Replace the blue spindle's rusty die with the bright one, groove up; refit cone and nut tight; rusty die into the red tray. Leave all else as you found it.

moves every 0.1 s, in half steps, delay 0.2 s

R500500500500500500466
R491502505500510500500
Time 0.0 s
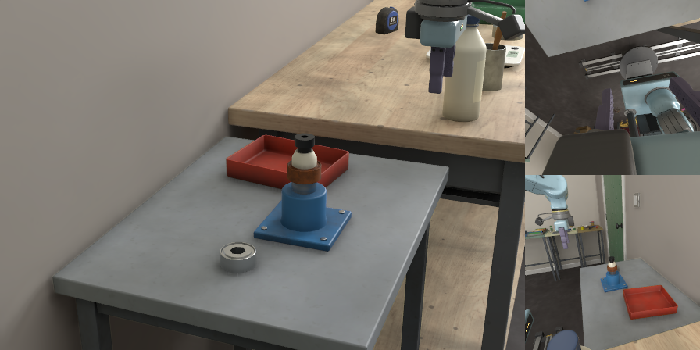C525 R558584490500600499540501592072e637517501

R475504513500526500500
R455508522502546499500
R439512532503566501500
R428514536501578502500
R426514537498580501500
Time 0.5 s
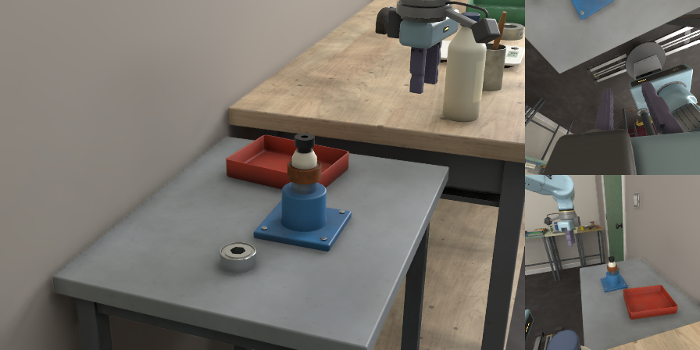C525 R549586495500600500568500573038e629519501

R425518539500582500500
R423520540501582502500
R426520537501580502500
R428520536501580502500
R430526535501580502500
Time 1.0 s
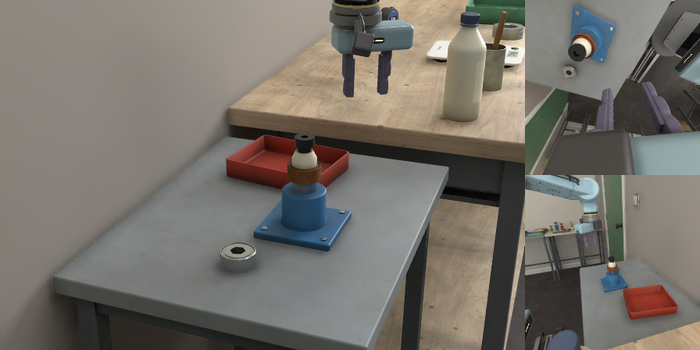C525 R530590504500600500599500512038e613527501

R434532534501578502500
R446532527501566502500
R468530518500548500500
R484520510501528502500
R492510503501510502500
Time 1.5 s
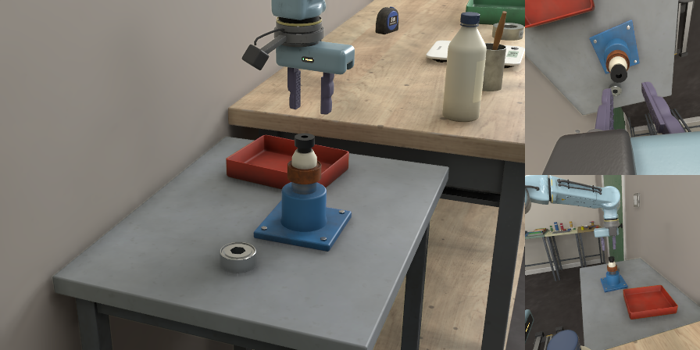C525 R513599513501600500582500443038e593541500

hold
R502500499500500500500
hold
hold
R503510501
R506526500498502501500
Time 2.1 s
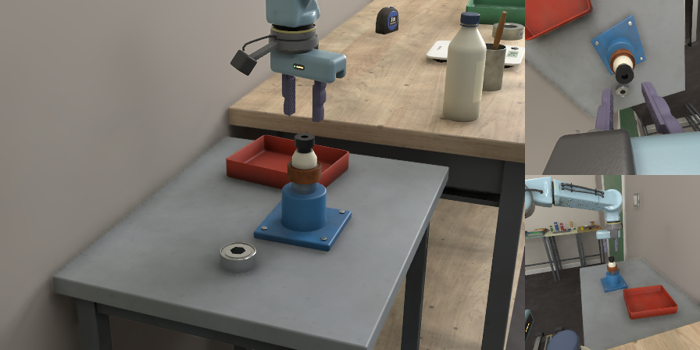C525 R512600514500600500579500438038e592542500

R506538498
R504542499
R502538499
R502526499
R504514499
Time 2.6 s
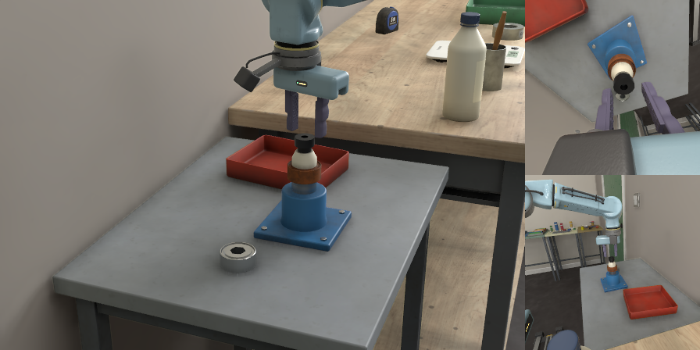C525 R513608513500600500578500438038e592542499

R501506497
hold
R502500499500500500462
R502500499
hold
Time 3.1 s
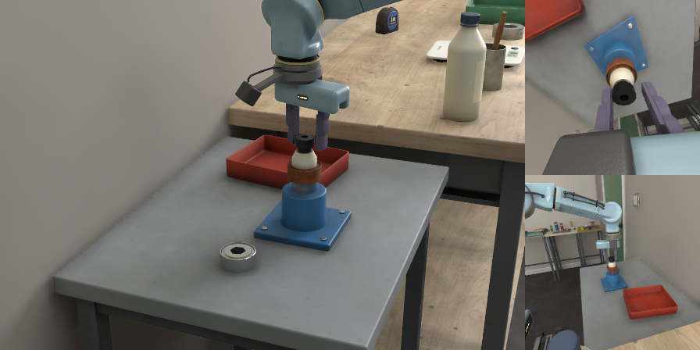C525 R513611513500600500578500438038e592542499

hold
hold
hold
hold
hold
